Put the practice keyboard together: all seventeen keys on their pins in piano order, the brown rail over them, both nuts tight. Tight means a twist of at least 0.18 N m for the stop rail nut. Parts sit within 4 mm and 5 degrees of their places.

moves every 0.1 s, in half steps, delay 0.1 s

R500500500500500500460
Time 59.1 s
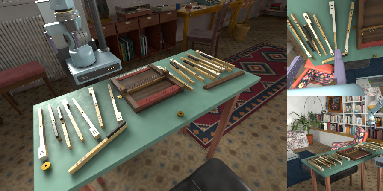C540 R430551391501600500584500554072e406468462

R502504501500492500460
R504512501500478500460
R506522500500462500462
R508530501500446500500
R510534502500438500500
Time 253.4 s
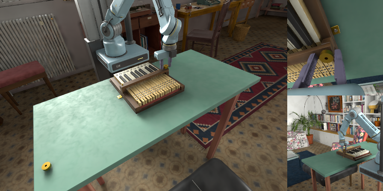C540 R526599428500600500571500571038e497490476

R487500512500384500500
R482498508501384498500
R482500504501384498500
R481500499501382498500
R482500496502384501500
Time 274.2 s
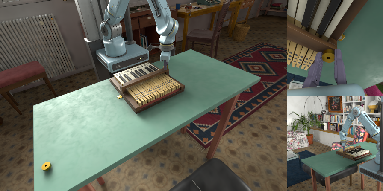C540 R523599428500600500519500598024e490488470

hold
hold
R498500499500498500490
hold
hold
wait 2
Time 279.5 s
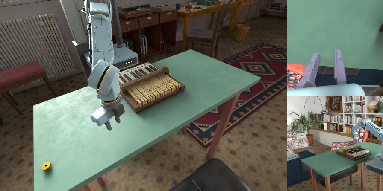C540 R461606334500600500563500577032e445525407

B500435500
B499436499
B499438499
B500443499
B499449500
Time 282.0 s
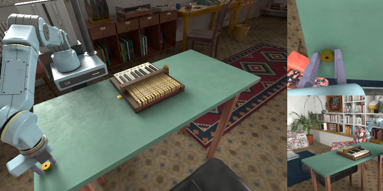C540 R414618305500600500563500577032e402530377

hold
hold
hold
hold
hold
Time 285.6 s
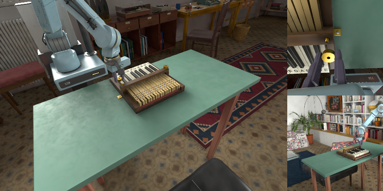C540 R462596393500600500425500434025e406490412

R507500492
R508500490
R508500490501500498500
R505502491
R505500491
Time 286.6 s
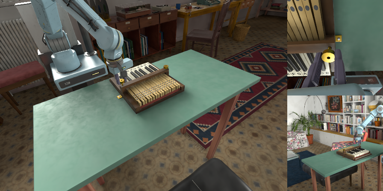C540 R465596389501600500425500434025e408493409

R501506498
R500506500
R499508502
R499510502
R500500500
hold
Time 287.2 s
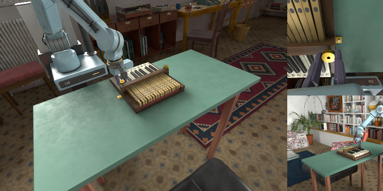C540 R465597388501600500425501434025e408493409

hold
hold
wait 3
R500496500
hold
R501496503
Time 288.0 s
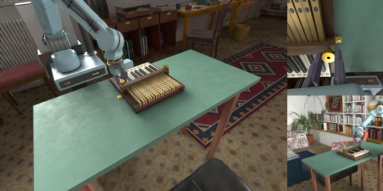C540 R465597388501600500425500434025e408493409

R501500503
R499502502
R500506500
R500506500
R500506500
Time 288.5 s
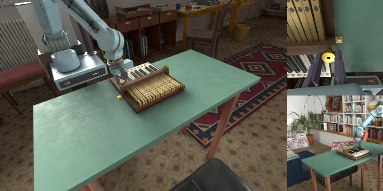C540 R465598389501600500425500434025e408493409

R500508500
R500508500
hold
R502504501
hold
R500500500
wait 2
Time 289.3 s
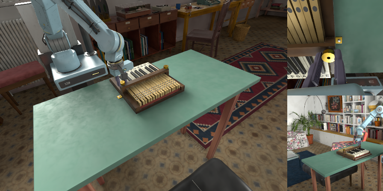C540 R465599388501600500425500434025e408494409

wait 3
R499500502500524500504
R498500506500550500500
R497500508499580502500
R496500511499600502500
R498500512499610502500
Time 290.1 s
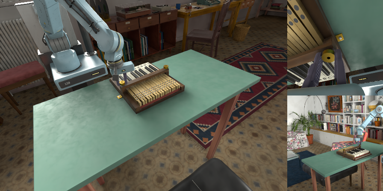C540 R464599390500600500400500493025e411491414

R500500513500612500500
R504502512499614502500
R507502511499614502500
R507502509499612502500
R510502508500612500500e532500540
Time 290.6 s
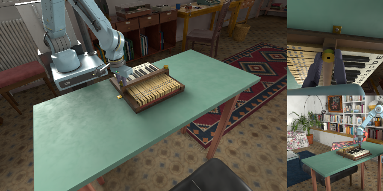C540 R466599393500600500445500583025e418490423

R511502506500612500500
R511502504499614502500
R511502500499612502500
R511502498499612502500
R510502495500612500500
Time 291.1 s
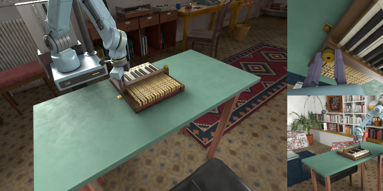C540 R469599394500600500546500589025e426491433

R509502493500612500500
R507502492499612502500
R506502489499614502500e538518535
R502502488499612502500e536520535
R500502487500612500500e534522529
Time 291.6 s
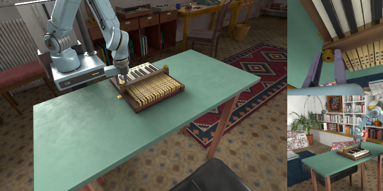C540 R471599391500600500600500503024e435495442

R498502489500612500500
R496502488499612502500
R493502489499612502500
R491502490499614502500
R490502492499614502500
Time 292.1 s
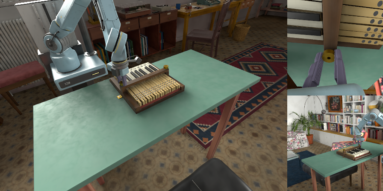C540 R470599388500600501561500420024e443501450

R488502493497612501500
R487502495497612501500
R485502499499612502500
R487502502499612502500e535544538
R488502504499614502500
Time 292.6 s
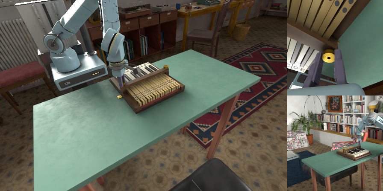C540 R467599388501600501460501408024e452510459

R489502507499612502500
R489502507499608502500
R493502506499588502500
R494502504499566502514
R497502503499534502500
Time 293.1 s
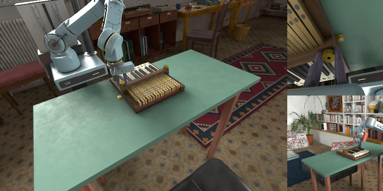C540 R465599390501600500403501475029e458521466

hold
hold
R500500500499500502500
hold
hold
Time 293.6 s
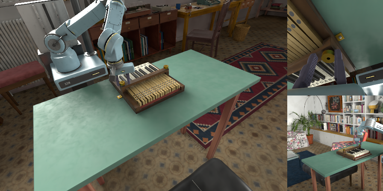C540 R465599390500600500403500477038e459522467

hold
R494500498500490500500
R489498494500478500500
R493498491500462500500
R501500492501444498500
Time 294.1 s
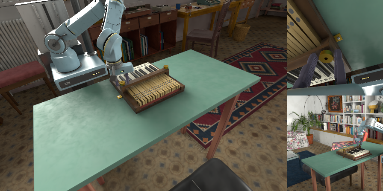C540 R463599389500600500408500462038e457519465

R508500490501418498500
R513500488500396500500
R515500488502384501500
R517500494502382501500
R518498496501384498500e474466467
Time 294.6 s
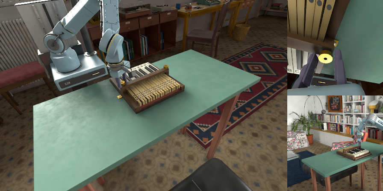C540 R467599386500600500477500403038e450508456

R519498501501384498500e473470469
R518500504502384501500
R516500510502384501500
R514500514500384500500
R512500515501384498500
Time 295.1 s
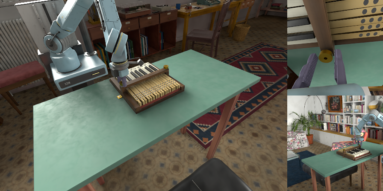C540 R471599388500600500576500435038e442500447

R509500516503384499500
R504500518502386501500
R499500519500384500500
R496500518501382498500
R490500516500384500500e468480476
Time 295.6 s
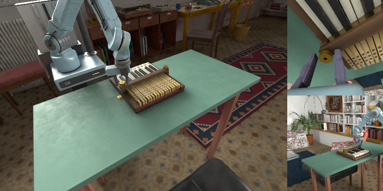C540 R472599393500600500587500549038e433494439

R488498515500386500500e470482478
R486500514502384501500e467484473
R482500508503384499500e465486468
R482500504501384498500
R480500501501382498500
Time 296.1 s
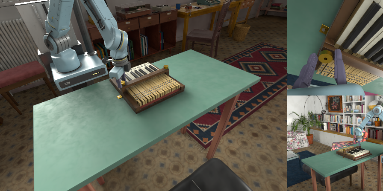C540 R468599395500600500508500600038e424490431

R482500496500382500500
R484500492500382500500
R485500488501382498500
R487500484503384499500
R491500484502386501500
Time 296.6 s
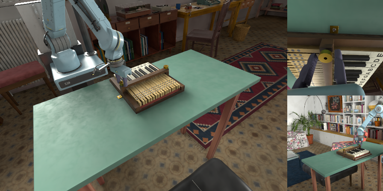C540 R463599393500600500414500552038e415489420

R495500483501384498500
R501500481501386498500e477510464
R502500482501392498500e482512468
R505500487500408500500
R503500491500430500500
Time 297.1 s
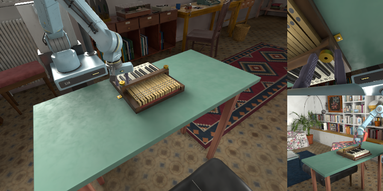C540 R463599388500600500413500450038e409492411

R510500497500452500500
R512500502500470500484
R509500505500486500500
hold
hold
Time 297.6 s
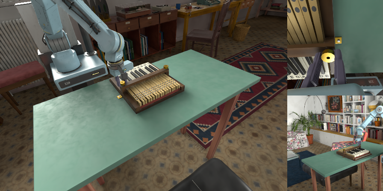C540 R465599388500600499425500434026e409494409

R502500501502500501492
hold
hold
hold
R499500504501524498500
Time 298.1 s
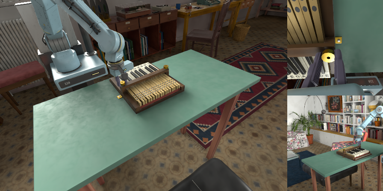C540 R465599388499600500425500433025e409494408

R498500506500552500500
R497500509500580500500
R498500512500600500500
R500500513499610502500
R502502513499614502500
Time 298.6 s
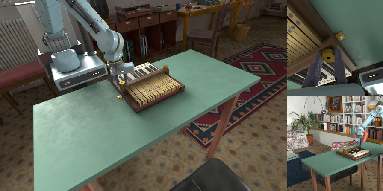C540 R464599391500600500400500504025e412491415

R504502512499614502500
R507502511499614502500
R509502510499612502500
R510502508499614502500e535500543
R511502506499614502500
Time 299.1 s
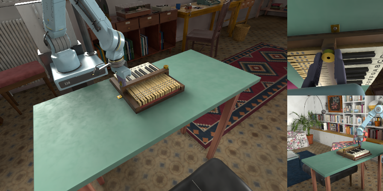C540 R466599393501600500454500589025e419490425

R512502502499614502500
R513502500499614502500
R511502498499612502500
R510502495499612502500
R509502493499614502500
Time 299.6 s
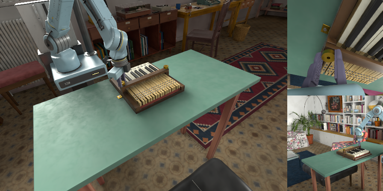C540 R470599393500600500564500577025e428491434

R507502492499612502500
R506502489499612502500e536518535
R502502488499614502500e536520535
R500502487499612502500e535522532
R498502489499612502500
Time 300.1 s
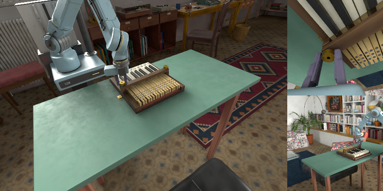C540 R471599391501600500600499492025e437496443

R495502490499612502500
R493502491499612502500
R490502492499612502500
R489502494499612502500
R487502495499612502500
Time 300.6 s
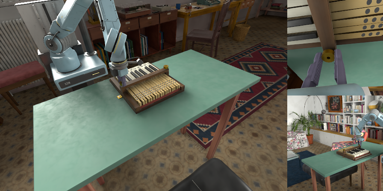C540 R469599388501600500542500409025e445502451

R488502498499612502500
R487502502499612502500e535540538
R488502504499614502500e537544539
R487502506497612501500e533544538
R489502507497612501500e531546537
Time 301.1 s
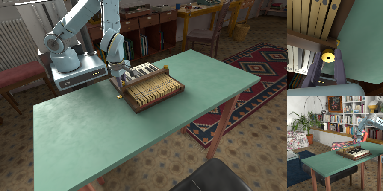C540 R466599388500600500434500425025e453513460

R490502509497610501500e531550537
R495502509499590502500e525544530
R496502505499564502513
R499502504499534502500
hold
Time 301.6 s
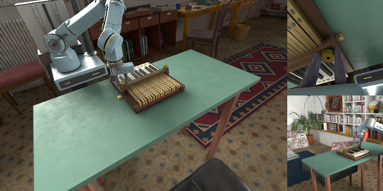C540 R465599390500600500403500477039e459522467

R500500500500500500500
R500500500
hold
hold
R494500498500490500500
R491500495500478500500
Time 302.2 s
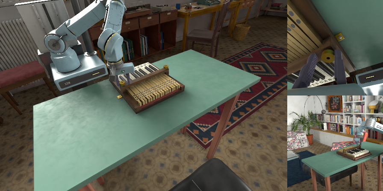C540 R464599390500600500403500474039e459521467

R495500492500462500500
R502500490500444500500
R506500489500418500500
R511500487501396498500
R515500488503386499500
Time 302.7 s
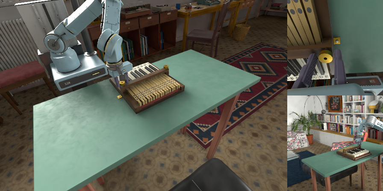C540 R465599387501600500446500416039e454513460

R517500494502384501500
R518500498500382500500
R519498501501384498500
R519498505503384499500e474472471
R516500508500384500500
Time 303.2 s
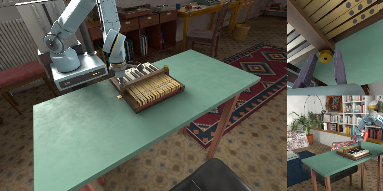C540 R470599387500600500542500409039e445503450

R514502514500384500500
R512500515502384501500
R507500515502386501500
R504500518501384498500
R499498519501384498500
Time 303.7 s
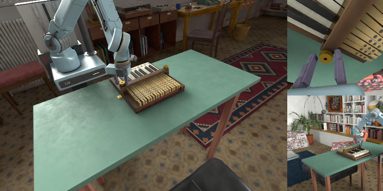C540 R472599391500600500600500495039e437496442

R495498519500382500500
R491500518502384501500
R488500515502384501500
R486500510501384498500e469486474
R484500509501384498500
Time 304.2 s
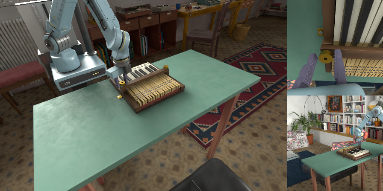C540 R470599395500600500549500587039e428491435

R481500506500384500500
R481500499500384500500
R482500496503382499500
R483500494503382499500
R485500488501384498500
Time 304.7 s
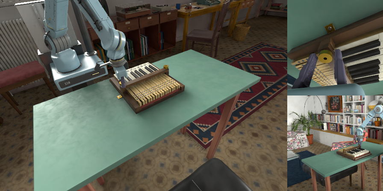C540 R465599395500600500445500583039e418489424

R488500485501384498500
R492500482500382500500
R494500481500382500500
R498500482501386498500e477512464
R502500482501392498500
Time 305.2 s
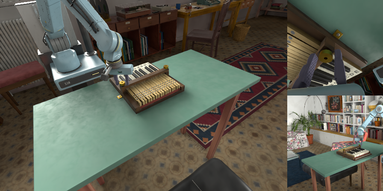C540 R463599390500600500402500479039e411491414

R505500487501410498500
R505500491502430501500
R510500497500454500500
R511500504500472500483
R507500505500486500500
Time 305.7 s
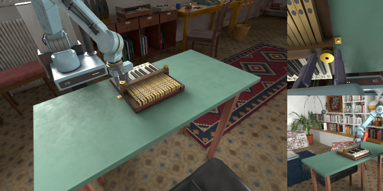C540 R465599388500600500424500436039e408494408

hold
hold
R502500501500500500495
hold
hold
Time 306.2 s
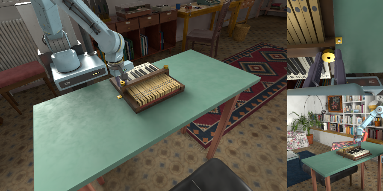C540 R465599389500600500425500434024e408494408

R499500502500524500500
R497500503500550500500
R497500508500580500500
R497500509500600500500
R498502512500612500500
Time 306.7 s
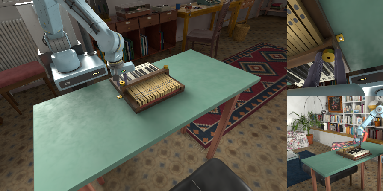C540 R465599390500600500401500483024e411492413

R500502513499612502500
R504502512499614502500
R505502510499612502500e534494542
R507502509499612502500
R510502508501612503500
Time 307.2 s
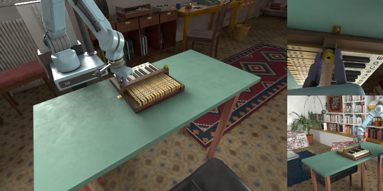C540 R466599393501600500437501578024e418490423

R511502506501612503500
R511502504499612502500
R512502502499614502500
R511502500499612502500
R510502497499612502500
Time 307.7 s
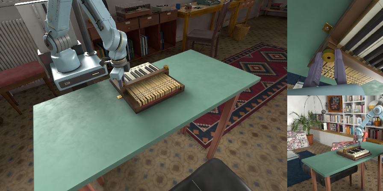C540 R469599393500600500546500589024e426491432

R510502495499612502500
R507502492499612502500e536516535
R505502491499614502500e538518535
R503502491499612502500e535520532
R502502490499612502500e533522531
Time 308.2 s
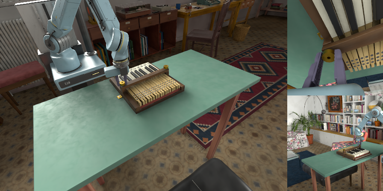C540 R471599391500600500599500514024e435495441

R500502489499612502500e533524531
R498502489499614502500e533524531
R495502490499612502500e531524531
R493502491499612502500e533526531
R490502492499610502500e533528533
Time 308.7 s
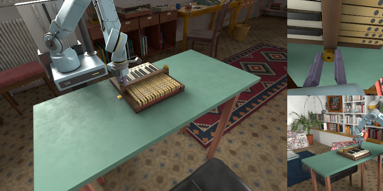C540 R470599388500600500560500420024e443501449

R489502496497612501500
R488502498497614501500
R487502500500612500500
R489502502498612499500
R488502504497612501500
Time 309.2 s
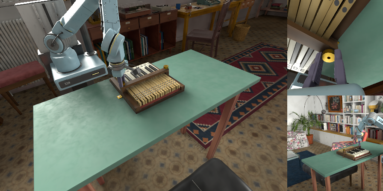C540 R467599388501600500460501408024e452510458

R489502507499612502500
R491502507499608502500
R493502506499590502500
R496502505499564502514
R497502503499534502500
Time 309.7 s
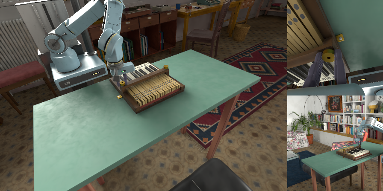C540 R465599390501600501404501472027e458520466

hold
R500500500
hold
hold
R495500496500490500500
R489500494500478500500
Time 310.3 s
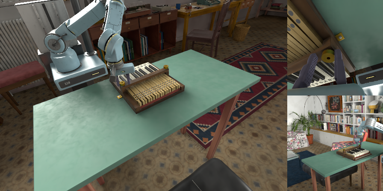C540 R464600390500600500404500474038e458521466

R493498491500464500500e491486488
R501500492500446500500
R508500490500418500500
R511500487501396498500
R515500488503384499500
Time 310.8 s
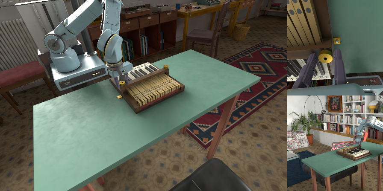C540 R465600387500600500438500422038e454513460

R517500494502384501500
R520498499500384500500
R519498501501382498500
R518500504501384498500
R516500508500384500500
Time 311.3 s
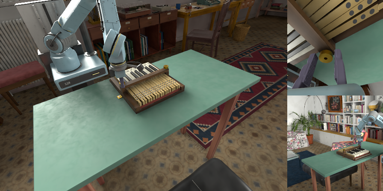C540 R470600387501600500541500409038e445503450

R514500514502384501500e475478476
R512500515502384501500e475478476
R509500516500384500500e471476474
R504500518501382498500e469476474
R499500519503382499500
